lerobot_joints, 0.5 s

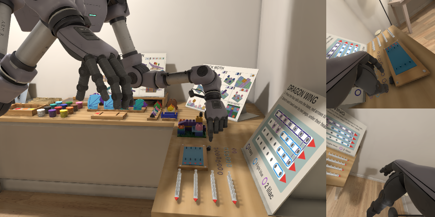R joints 7 24 133 21 -101 16, 451 -331 308, 0 0 -100, 100 0 0, 96, tips 15 -12 123, 26 105 124, 5 106 125, -16 106 122, -40 102 103. L joints 11 6 88 37 -80 -60, 493 220 59, 1 1 -100, -50 86 0, 19, tips 15 -23 125, 23 -70 126, 5 -44 74, -11 -40 66, -27 -38 60. Torso joints 633. Base. Camera 797 -720 414, -46 85 -25, 88 48 -1
{"right_j1.pos": 7.5, "right_j2.pos": 23.6, "right_j3.pos": 133.4, "right_j4.pos": 20.7, "right_j5.pos": -100.8, "right_j6.pos": 16.1, "right_grip.pos": 100, "right_thumb_x.pos": 15.0, "right_thumb_y.pos": -12.1, "right_thumb_z.pos": 123.1, "right_index_x.pos": 25.9, "right_index_y.pos": 105.5, "right_index_z.pos": 124.4, "right_middle_x.pos": 5.0, "right_middle_y.pos": 106.4, "right_middle_z.pos": 125.3, "right_ring_x.pos": -16.1, "right_ring_y.pos": 106.2, "right_ring_z.pos": 121.7, "right_little_x.pos": -39.7, "right_little_y.pos": 102.0, "right_little_z.pos": 103.2, "left_j1.pos": 11.2, "left_j2.pos": 6.0, "left_j3.pos": 88.3, "left_j4.pos": 37.3, "left_j5.pos": -79.9, "left_j6.pos": -60.3, "left_grip.pos": 20, "left_thumb_x.pos": 15.2, "left_thumb_y.pos": -22.8, "left_thumb_z.pos": 124.7, "left_index_x.pos": 22.6, "left_index_y.pos": -70.5, "left_index_z.pos": 125.7, "left_middle_x.pos": 5.0, "left_middle_y.pos": -43.8, "left_middle_z.pos": 74.0, "left_ring_x.pos": -11.3, "left_ring_y.pos": -40.2, "left_ring_z.pos": 66.1, "left_little_x.pos": -27.1, "left_little_y.pos": -37.7, "left_little_z.pos": 59.6, "t1.pos": 632.9, "forward.pos": 0.0, "left.pos": 0.0, "turn_left.pos": 0.0}

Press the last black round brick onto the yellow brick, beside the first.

{"right_j1.pos": 7.5, "right_j2.pos": 23.7, "right_j3.pos": 133.4, "right_j4.pos": 20.8, "right_j5.pos": -100.7, "right_j6.pos": 16.3, "right_grip.pos": 100, "right_thumb_x.pos": 15.0, "right_thumb_y.pos": -12.0, "right_thumb_z.pos": 123.1, "right_index_x.pos": 25.9, "right_index_y.pos": 105.4, "right_index_z.pos": 124.4, "right_middle_x.pos": 5.0, "right_middle_y.pos": 106.3, "right_middle_z.pos": 125.3, "right_ring_x.pos": -16.1, "right_ring_y.pos": 106.2, "right_ring_z.pos": 121.8, "right_little_x.pos": -39.7, "right_little_y.pos": 102.0, "right_little_z.pos": 103.2, "left_j1.pos": 11.9, "left_j2.pos": 5.0, "left_j3.pos": 85.0, "left_j4.pos": 37.2, "left_j5.pos": -79.2, "left_j6.pos": -63.3, "left_grip.pos": 20, "left_thumb_x.pos": 15.3, "left_thumb_y.pos": -23.2, "left_thumb_z.pos": 124.7, "left_index_x.pos": 23.1, "left_index_y.pos": -69.7, "left_index_z.pos": 125.7, "left_middle_x.pos": 5.0, "left_middle_y.pos": -43.8, "left_middle_z.pos": 74.1, "left_ring_x.pos": -11.5, "left_ring_y.pos": -40.1, "left_ring_z.pos": 65.5, "left_little_x.pos": -27.1, "left_little_y.pos": -37.7, "left_little_z.pos": 59.7, "t1.pos": 632.9, "forward.pos": -0.1, "left.pos": 0.0, "turn_left.pos": 0.0}
